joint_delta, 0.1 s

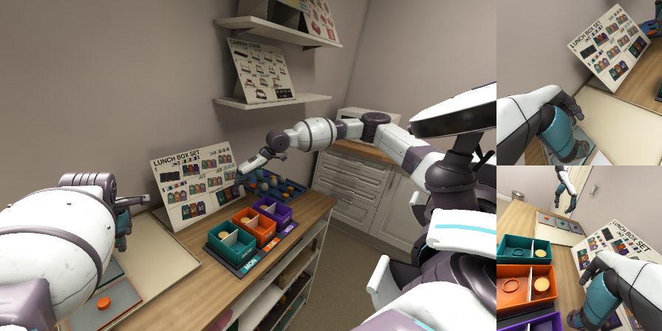R joints 131 49 -107 108 95 -42 4, 723 -86 131, -2 4 -100, 59 81 2, 39, tips 21 17 154, 21 99 155, 9 54 93. L joints 136 72 -109 102 90 -50 7, 754 410 155, 0 0 -100, -92 39 0, 43, tips 22 -26 153, 34 -90 155, 9 -90 154. Torso joints 418. Base. Camera 178 552 628, 60 -69 -41, -73 -68 7

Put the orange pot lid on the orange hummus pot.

R479530514451544485430501t500500500i500500500m500500500 L497499498499500502500501t500500500i500500499 T502 B500500500
